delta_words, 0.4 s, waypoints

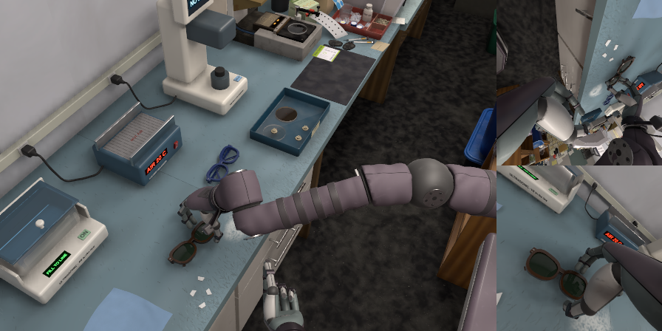R -109 966 674, 0 100 0, -80 0 60, 64, tips 15 2 140, 23 81 140, 6 81 140, -9 32 70, -22 32 63. L 42 875 512, -14 -24 96, 4 -97 -24, 4, tips 15 -27 140, 15 -57 141, 7 -35 80, -9 -32 70, -22 -32 63. Camera 1891, 0 73 68, 100 0 0

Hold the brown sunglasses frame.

R up 1 tipaway 0 close 10t500505500i500495500m500495500r500500500l500500500 L open 1t500500500i499500500m500500500r500500500l500500500
